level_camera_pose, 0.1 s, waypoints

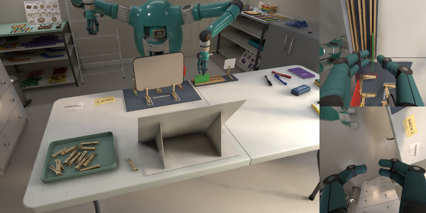R -430 378 1394, -1 100 0, -14 0 -99, 24, tips 0 -21 129, 12 20 131, -12 20 131. L 261 615 1278, 1 100 -1, 19 -1 -98, 18, tips 0 18 145, 12 -17 146, -12 -17 146. Base. Camera 1451, -2 57 82, 100 3 0
R393594598499600500486500401024t500500500i500500500m500500500 L565654570501600499519499402018t500500500i500500500m500500500 B500500500

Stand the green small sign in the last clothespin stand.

Rt500499500i500501500m500501500 L566660569501600499519499402018m500499500
